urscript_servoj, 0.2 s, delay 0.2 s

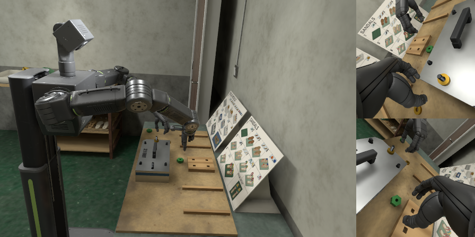R joints 106 2 -140 64 -3 40 101, 570 47 130, 0 0 -100, 0 100 0, 44, tips 13 11 104, 20 68 105, 6 68 105, -8 34 55, -18 33 50. L joints 84 76 -101 127 58 -45 33, 448 238 119, 1 1 -100, -87 50 0, 34, tips 13 -16 105, 20 -63 105, 6 -63 105, -8 -34 55, -18 -33 50. Torso joints 743. Base. Camera 486 -1098 714, 4 93 -36, 100 -2 6
servoj([1.8545, 0.0371, -2.4515, 1.1166, -0.0484, 0.6955, 1.7580]) # right
rq_move(114) # right
set_thumb([0.013, 0.011, 0.104]) # right
set_index([0.020, 0.068, 0.105]) # right
set_middle([0.006, 0.068, 0.105]) # right
set_ring([-0.008, 0.034, 0.055]) # right
set_little([-0.018, 0.033, 0.050]) # right
servoj([1.4639, 1.3244, -1.7640, 2.2147, 1.0116, -0.7779, 0.5723]) # left
rq_move(146) # left
set_thumb([0.013, -0.016, 0.105]) # left
set_index([0.020, -0.063, 0.105]) # left
set_middle([0.006, -0.063, 0.105]) # left
set_ring([-0.008, -0.034, 0.055]) # left
set_little([-0.018, -0.033, 0.050]) # left
set_torso([0.743])
set_base([0.000, 0.000, 0.0000])

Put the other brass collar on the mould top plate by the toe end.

servoj([1.8564, 0.0386, -2.4513, 1.1185, -0.0483, 0.6960, 1.7580]) # right
rq_move(115) # right
set_index([0.020, 0.067, 0.105]) # right
set_middle([0.005, 0.068, 0.105]) # right
servoj([1.4270, 1.2994, -1.8424, 1.8501, 1.3298, -0.5408, 0.1217]) # left
rq_move(147) # left
set_thumb([0.013, -0.017, 0.104]) # left
set_base([0.000, 0.000, -0.0002])
